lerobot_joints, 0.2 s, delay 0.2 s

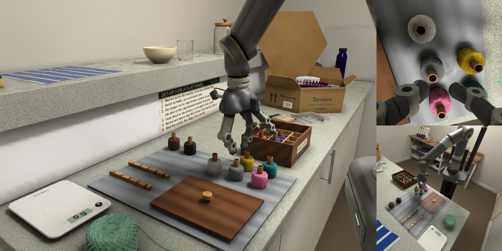R joints -17 22 -53 123 4 52 60, 425 -229 119, -4 -7 -100, -50 -86 8, 24, tips 0 -25 176, 30 123 159, 0 23 179, -30 124 157. Torso joints 803. Base. Camera 285 567 442, 33 -89 -31, -94 -35 -1
{"j1.pos": -17.3, "j2.pos": 21.5, "j3.pos": -52.8, "j4.pos": 122.9, "j5.pos": 3.9, "j6.pos": 52.1, "j7.pos": 60.3, "grip.pos": 16, "thumb_x.pos": 0.0, "thumb_y.pos": -24.6, "thumb_z.pos": 176.1, "index_x.pos": 30.3, "index_y.pos": 122.7, "index_z.pos": 158.9, "middle_x.pos": 0.0, "middle_y.pos": 22.6, "middle_z.pos": 178.7, "ring_x.pos": -30.3, "ring_y.pos": 124.4, "ring_z.pos": 156.9, "t1.pos": 803.2, "forward.pos": 0.0, "left.pos": 0.0, "turn_left.pos": 0.0}

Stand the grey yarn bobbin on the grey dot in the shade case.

{"j1.pos": -19.8, "j2.pos": 22.1, "j3.pos": -54.3, "j4.pos": 123.1, "j5.pos": 5.0, "j6.pos": 52.3, "j7.pos": 60.5, "grip.pos": 16, "thumb_x.pos": 0.0, "thumb_y.pos": -24.7, "thumb_z.pos": 176.0, "index_x.pos": 30.3, "index_y.pos": 125.6, "index_z.pos": 156.7, "middle_x.pos": 0.0, "middle_y.pos": 21.8, "middle_z.pos": 178.6, "ring_x.pos": -30.3, "ring_y.pos": 124.2, "ring_z.pos": 157.3, "t1.pos": 803.6, "forward.pos": 0.0, "left.pos": 0.0, "turn_left.pos": 0.0}
